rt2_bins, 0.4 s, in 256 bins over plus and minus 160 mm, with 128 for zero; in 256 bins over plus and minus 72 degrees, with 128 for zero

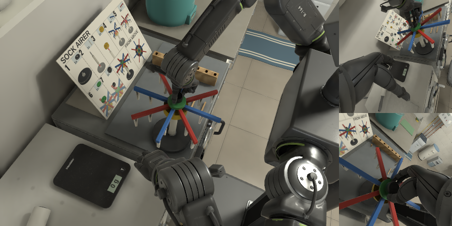R 413 21 263, 2 22 -97, -6 -97 -22, 30, tips 12 17 105, 20 59 105, 5 59 105, -8 35 47, -18 35 43. L 337 305 344, -6 5 -100, -82 57 8, 81, tips 13 10 103, 18 -89 104, 3 -90 105, -11 -90 102, -24 -88 86. Base. Camera 264 512 939, 18 -52 -83, -91 -42 7

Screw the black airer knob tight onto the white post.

0 128 128 128 128 128 156 142 127 121 129 129 134 129 128 133 129 128 127 128 128 128 128 128 128 128 128 128 128 0 128 128 128 128 128 128 128 128 128 128 128 128 128 128 128 128 128 128
